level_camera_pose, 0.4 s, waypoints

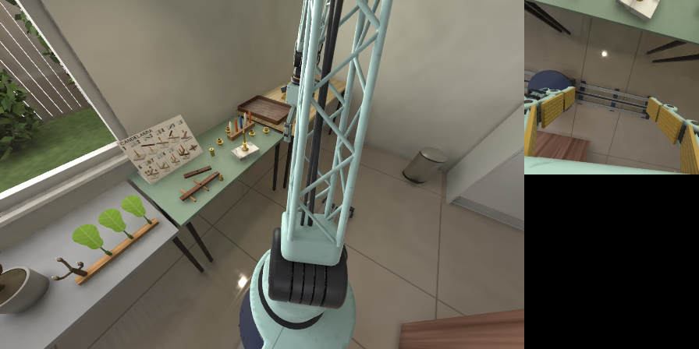R 166 502 780, 0 100 0, 52 0 85, 150. Base. Camera 1602, 0 72 69, 100 0 0
R541626445500600500552500585150 B500500500

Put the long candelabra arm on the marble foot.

R519635442500600500531500595086
